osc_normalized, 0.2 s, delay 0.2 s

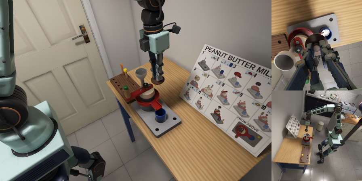R 515 -80 259, 0 -1 -100, -12 -99 1, 16. Base. Camera 190 -466 640, 36 65 -67, 79 -59 -16

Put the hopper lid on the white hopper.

[-0.025, 0.226, 0.083, -0.006, -0.006, 0.014, 0.85, 0.000, 0.000, 0.000]
